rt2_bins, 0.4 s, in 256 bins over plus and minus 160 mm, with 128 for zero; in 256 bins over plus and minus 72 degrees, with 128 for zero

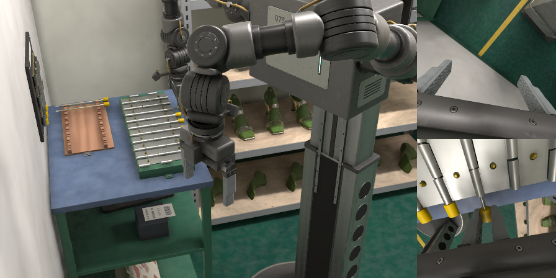R 39 -628 43, -1 0 -100, -44 -90 0, 15. L 599 186 415, 0 0 -100, 0 100 0, 110. Base. Camera 1184 882 1105, -54 -64 -54, -75 66 -2

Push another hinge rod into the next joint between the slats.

0 138 123 128 128 128 128 238 128 128 128 128 128 128 0 128 128 128
